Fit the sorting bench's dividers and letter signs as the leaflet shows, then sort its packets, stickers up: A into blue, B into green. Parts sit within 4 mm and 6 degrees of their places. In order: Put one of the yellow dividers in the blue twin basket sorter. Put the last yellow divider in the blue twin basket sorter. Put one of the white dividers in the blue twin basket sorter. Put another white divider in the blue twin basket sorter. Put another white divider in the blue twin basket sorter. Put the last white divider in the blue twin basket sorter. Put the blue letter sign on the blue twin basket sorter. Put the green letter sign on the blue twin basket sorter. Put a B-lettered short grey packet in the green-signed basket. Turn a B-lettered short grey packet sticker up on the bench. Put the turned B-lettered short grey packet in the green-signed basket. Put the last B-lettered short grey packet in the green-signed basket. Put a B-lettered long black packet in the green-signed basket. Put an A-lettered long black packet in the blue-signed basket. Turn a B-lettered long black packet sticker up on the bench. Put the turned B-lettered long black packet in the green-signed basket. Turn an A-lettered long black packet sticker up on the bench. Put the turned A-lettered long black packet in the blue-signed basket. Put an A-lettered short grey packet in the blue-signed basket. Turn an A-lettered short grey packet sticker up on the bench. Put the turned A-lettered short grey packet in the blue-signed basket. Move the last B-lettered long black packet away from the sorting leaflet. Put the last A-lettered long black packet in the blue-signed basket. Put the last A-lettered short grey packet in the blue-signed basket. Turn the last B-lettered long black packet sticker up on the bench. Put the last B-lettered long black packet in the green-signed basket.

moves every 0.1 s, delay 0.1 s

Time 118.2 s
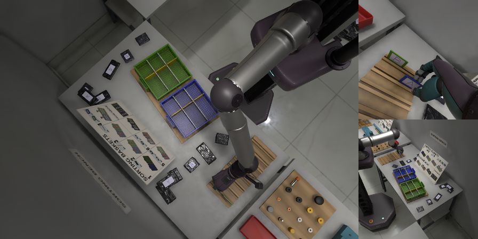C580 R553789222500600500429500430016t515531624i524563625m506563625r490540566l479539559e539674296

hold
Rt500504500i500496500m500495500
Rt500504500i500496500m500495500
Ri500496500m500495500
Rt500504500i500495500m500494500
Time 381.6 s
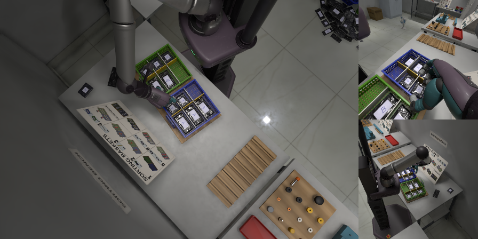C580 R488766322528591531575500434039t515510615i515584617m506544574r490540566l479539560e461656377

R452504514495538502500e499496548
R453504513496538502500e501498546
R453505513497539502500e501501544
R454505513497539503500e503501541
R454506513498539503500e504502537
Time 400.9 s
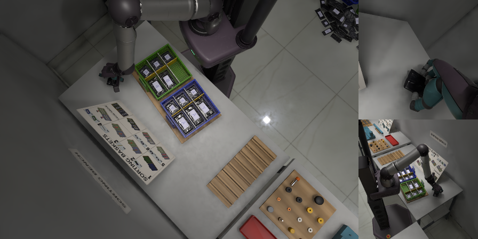C580 R416800351500600500402500522030t515515610i516577608m506545562r490542556l478542551e463663359

R501485501
R501471501499500500500
R503459501495500501500
R506460501491500502500
R508469501488500502500
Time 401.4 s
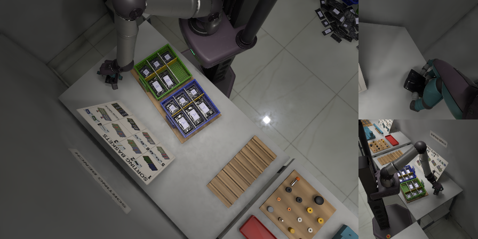C580 R416790350499600497402500522031t515515610i516577608m506545562r490542556l478542551e467656361

R509479501486500503500
R509487501485500503500
R508489501485500503500
R509490500485500503500
R509490500485500503500
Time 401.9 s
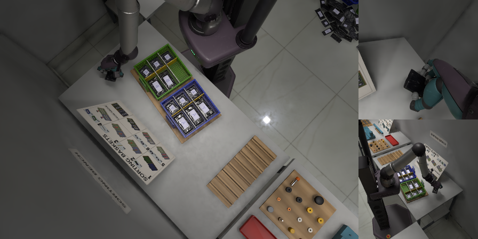C580 R420781350495597476402500522031t515515610i516577608m506545562r490542556l478542551e467648378

R510490500484500504500t502510497i501492498r499501499
R509490500483500504500
R508490499483499504500
R505490499483499504500
R503491497483499504500
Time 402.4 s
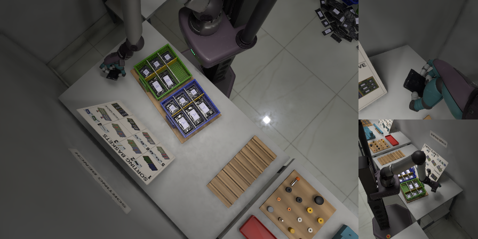C580 R423777349490588454402500522031t516515609i516577608m506545562r490543556l478542551e463650398

R501492496482500504500
R499493494482500504500
R496494493481500504500e491532545
R492495491481500504500e491536542
R489496490481500504500e492540540
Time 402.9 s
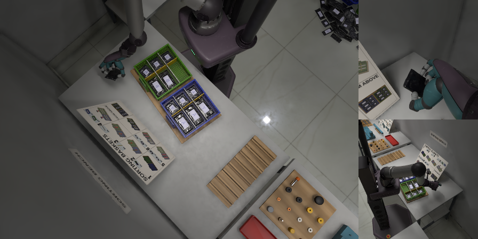C580 R422773345486572432402500521031t516515609i516577608m506545562r490543556l478542551e460660417

R485497488481499504500
R481498486481500504500
R477499485481500505500
R475500483482500505500
R473502482482500504500
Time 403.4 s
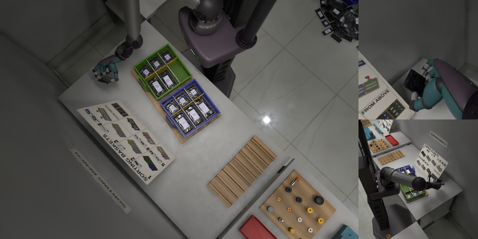C580 R414771338482548414402500521031t516515609i516577608m506545562r490543556l478542551e456678432

R472502481482500504500t499510497
R471502481482500504500
R471502481482500504500
R472502481482500504500
R472504481483500504500
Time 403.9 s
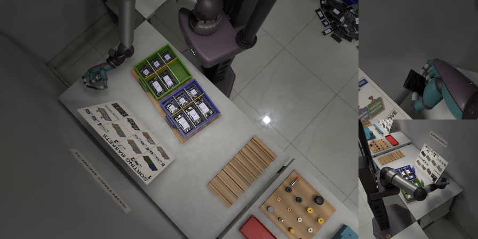C580 R401771329480522404402501520031t515515609i516577609m506545562r490543556l478542551e453701436

R474508482484500504500
R477514484486500503500
R486522489491500502500
R494527495
R500527499
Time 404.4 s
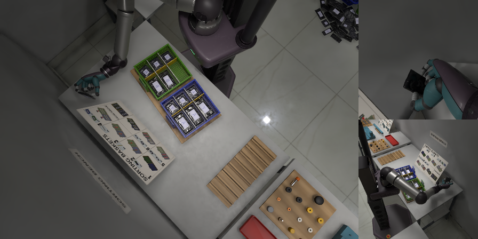C580 R390777322480501402402500520031t515515609i516577609m506545562r490543556l478542551e451721430

R501524501
R501515500
R501507500
hold
hold
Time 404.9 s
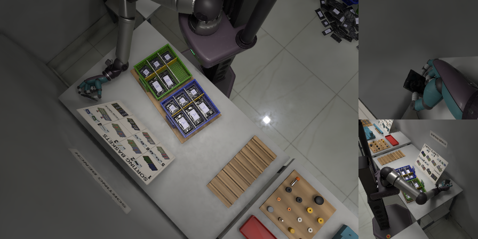C580 R390784322480500402402500520031t515515609i516577609m506545562r490543556l478542551e451728427

hold
R502501507
R504503516
R506505527
R508506535
R509507539e513498525
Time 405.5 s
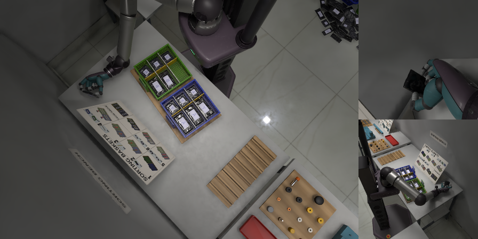C580 R392786328480500402402500520031t515515609i516577609m506545562r490543556l478542551e452728430

R509507541t501508498i501494499
R510506541t499503500i500498500
R510505541t499499502i500501502
R510501543t499497504i500503505
R510498543501500500500t499493508i499504507
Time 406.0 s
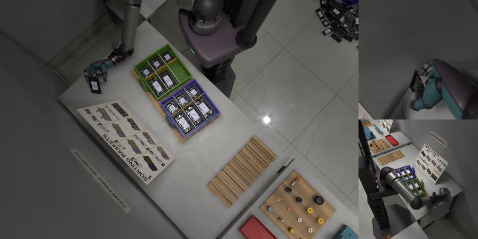C580 R395789347480500402402500520030t515516610i516577610m506545562r490543556l478542551e458725441

R507490534510500498500i499505507m500499505r500498504l501498503
R504484521521500496500t500496504i499504504m500499506r500499504l500499503
R501484508530500494500m500500507r500498507l500499504
R501489499535499493500t501499500m500500506r500500504l500499502
R501494494536499492500i500501500m500500505r500500504l500500502
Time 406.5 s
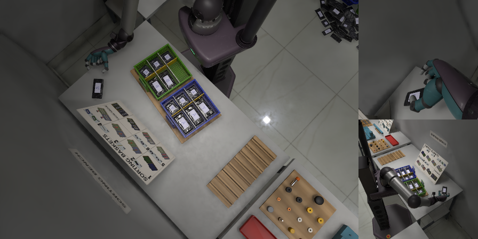C580 R397785358480532407402500521041t515509617i515584618m506544570r490541562l478540555e460702447

R500497491536499492500m500499504r500500502l501498503
R499499490536500492500r500500502
R498500489536500493500m500500501r500500502l501499503
R498500489536500493500
R497499489536500493500r500499501
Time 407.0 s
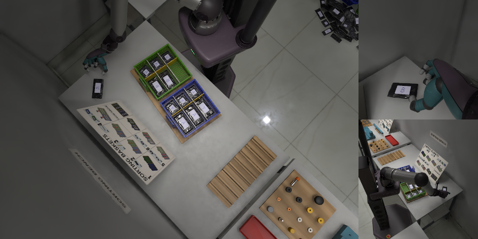C580 R397787356487574434402500520041t515508617i515585618m506543574r490541565l479539559e454675424

R497499489534500493500
R497499489531500494500
R497500490529500494500
R496500491527500495500
R496499491524500496500
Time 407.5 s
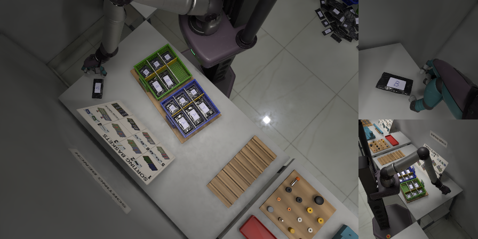C580 R396789353497597476402501520041t515508617i515585618m506544574r490540566l479539560e459659374

R497499492520500497500
R497498494514500498500
R498499497508500500500
hold
hold
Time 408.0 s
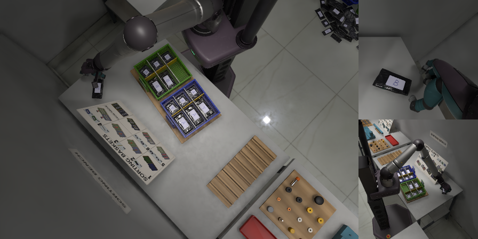C580 R395789351500600499402500520041t515508617i515585618m506544574r490540566l479539560e474666340

R500500501501500500500
hold
hold
hold
R500508494500495500500
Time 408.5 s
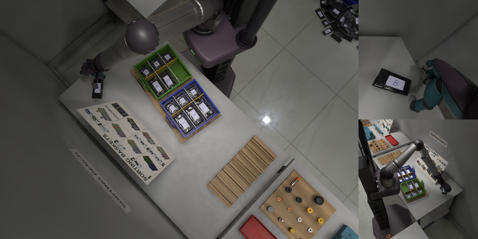C580 R395789351500600500402500520041t515508617i515585618m506544574r490540566l479539560e475667339

R500518486500490500500
R500528482500487500500
R500531483499488500500
R500528490499492500500
R500522496
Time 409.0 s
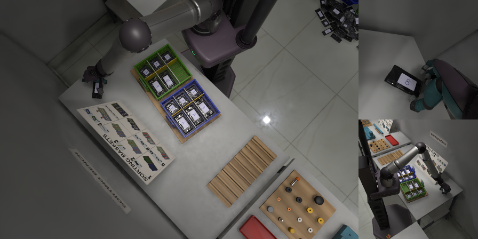C580 R395799345500600500400500505041t515508617i515585618m506544574r490540566l479539560e469671342

R501515500
R501510500t500503497i501496493
R502509501t500505492i501496492
R501510501t501505493i501496493
R499508502500500501500t501505494i500495496
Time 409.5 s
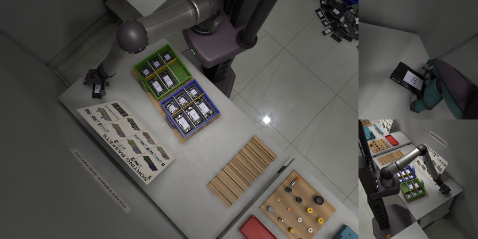C580 R395804344501600500400501503035t515512611i516581611m506544574r490540566l479539560e466675343

R500505502t501503498i500499499
Rt500503501i500496500m500500499r500500499l500500499e496503504
Rt500507502i501493500m500500497r500500497l501500498
Rt500510501i501489499l501500497
Rm500500497r500500497
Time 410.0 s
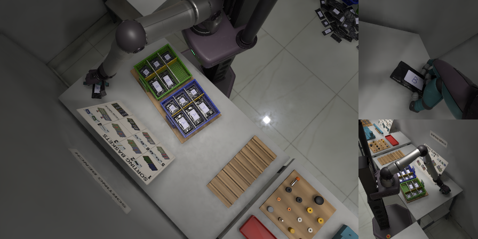C580 R395805344500600500400500503032t515514608i516579609m506544572r490540564l479539558e465676344

Rt501511499i502490497m500500497r500500497l501500497
Rm500500497r500500497
hold
Rt500511499m500500497r500501497l500500498
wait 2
Rm500500497r500501498l500501498
R501502501
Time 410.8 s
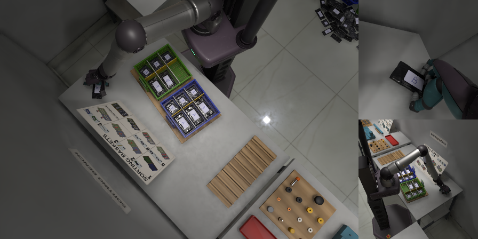C580 R395805344500600500400500503031t515514608i516578608m506544566r490541559l479539553e465676344

hold
R501501501m500501499r500501499l500501499
R501501502
R501500502
R501499502r499501499l500501500
R501498502
R501494502
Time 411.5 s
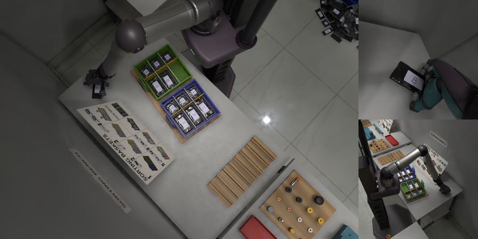C580 R395805344500600500400500503032t515515609i516578609m506545563r490542556l478541551e465676344

R501490501
R500486501
R501485501
R501489501t502512496i501490497
hold
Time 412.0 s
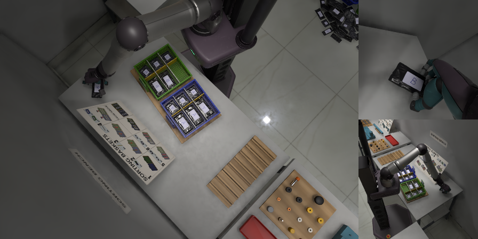C580 R395800344500600500400500503030t515515609i517577608m506545563r490543556l478542551e466673344

hold
hold
R501485502
R503472504500502499500
R509465510500507497500
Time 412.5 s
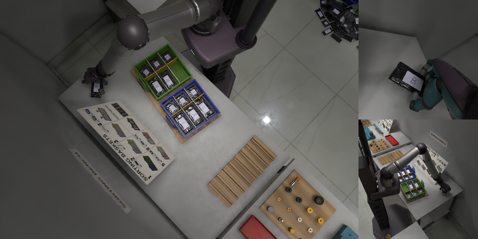C580 R395797344500600500400500503030t516515609i516577608m506545563r490543556l478542551e467671344

R516468516501513495500
R522473522502517493500
R524475524503519493500
R526476527503522492500
R529474530503524491500
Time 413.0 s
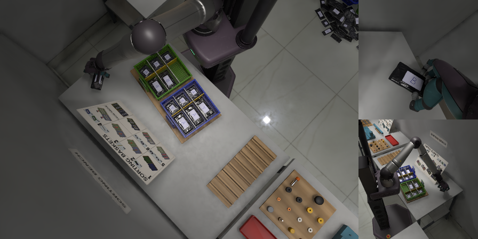C580 R403784352509600502403508525030t516515609i516577608m506545563r490543556l478542551e480663337

R534472533503527490500
R538470536504530489500
R542471534504532488500
R544473529504533487500
R546478522504534486500
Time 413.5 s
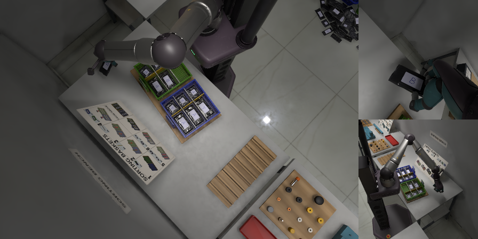C580 R420772366524597498426520564030t516516609i516577608m506545563r490543556l478542551e495664326

R547482516505534486500
R549487508505534486500
R550491502505534486500
R552495495504534487500
R554499489504534487500
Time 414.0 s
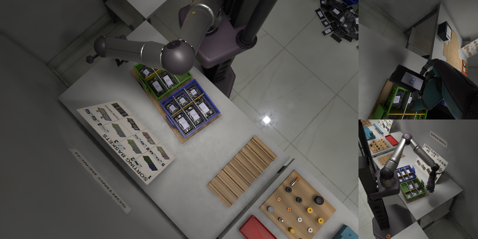C580 R442765370540591487472525593030t516516609i516577608m506545563r490543556l478542551e502666322

R555502483504533486500
R556504480504533486500
R556506478503533486500e505507495
R557506477503534486500e505506495
R558506477503534486500
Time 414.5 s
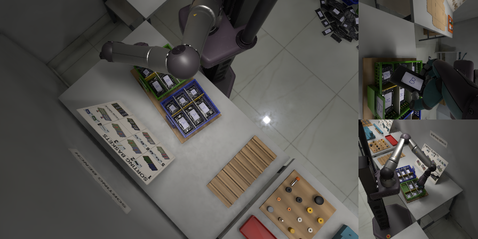C580 R467766361545584470526520594030t516516609i516577608m506545563r490543556l478542551e506668319

R558506479504534486500
R558507486504532487500
R557508496503530488500e499503499
R553509511502526490500e493506499
R546512521502521492500e485512499
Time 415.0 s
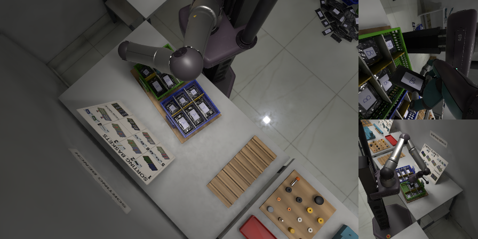C580 R492769354541578452570506571030t516516609i516577608m506545563r490543556l478542551e508669318

R532521520501513495500e479520498
R518530513501507497500e479528495
R508535506
R503535503
R501529502
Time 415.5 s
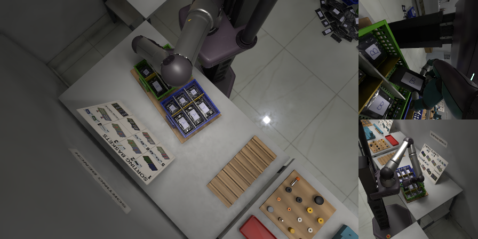C580 R502781359538576447581500558030t516516609i516577608m506545563r490543556l478542551e501678317

R501522502
R500512501
Rt499511496i501490497
hold
hold
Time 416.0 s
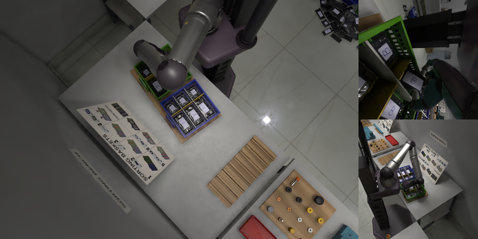C580 R502788359538576447581500558030t516516608i516578608m506545563r490543556l478542551e497685316

Rt500508498i501492498
R500498502t500502499i500497499
R499496503t500498502i500501502
R498494504
R498492504t500497504i500503505
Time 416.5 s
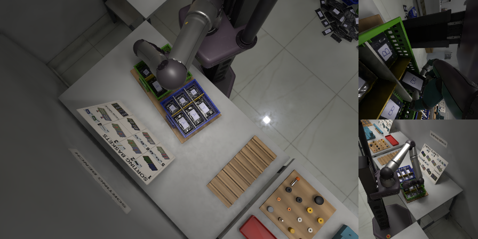C580 R502787360538576447581500558031t515516609i516578609m506545563r490543556l478542551e496685316

R499490504t500495506i499505507m500499504r500498503l500499501e503496500
Rm500498507r500498506l501498505
Rt500497503m500498507r500499504l501499504
Rm500500506r500500503l501499503
Rm500501504r500500502l501498503
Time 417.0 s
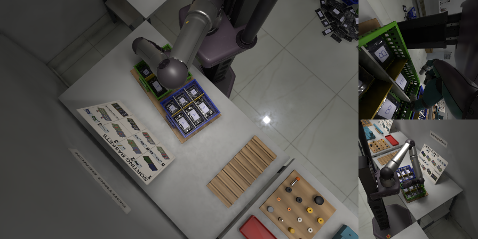C580 R502784360538576447581500558038t515510615i515584617m506542570r490541561l478540555e497683316

Rm500501503
R500497501r500500502
R500487501r500500502l500500501
R499475502r500500502
R492464508r500500502l500501501
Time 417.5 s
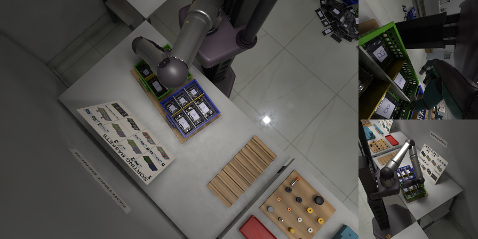C580 R501782360538576447581500558039t515510615i515584617m506544574r490541564l479538558e498682316

R481460517e496476512
R465464531l500501501e477487516
R452470541e461498521
R445475548e450503528
R443477550e449505531
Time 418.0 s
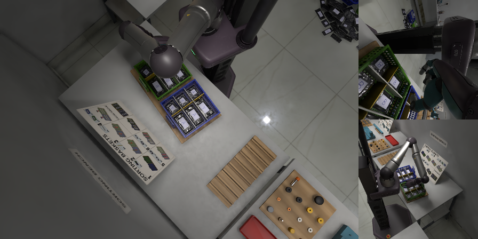C580 R488767371538576447581500558039t515510615i515584617m506544574r490541566l478539559e492674322

R445479549e452506533
R449480546e457506533
R459484536e467505528
R471488526
R485494514
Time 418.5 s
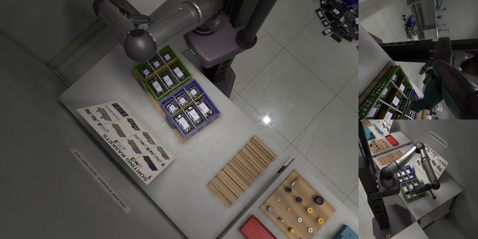C580 R465758390538576447581500558039t515510615i515584617m506544574r490541566l478539559e472675336

hold
hold
R500500501
hold
hold
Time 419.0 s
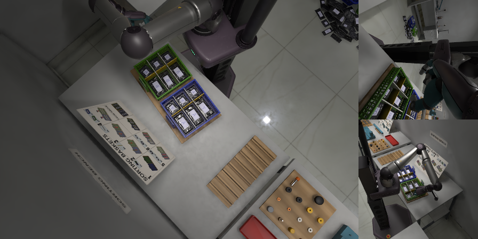C580 R463757392538576447581500558039t515510615i515584617m506544574r490541566l478539559e469676339

hold
hold
hold
hold
hold
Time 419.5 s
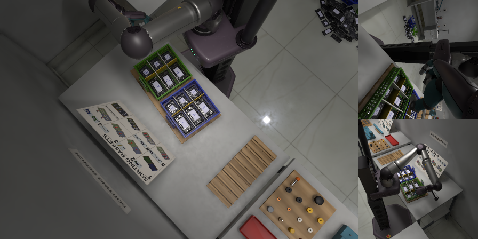C580 R463757392538576447581500558039t515510615i515584617m506544574r490541566l478539559e469676339

done
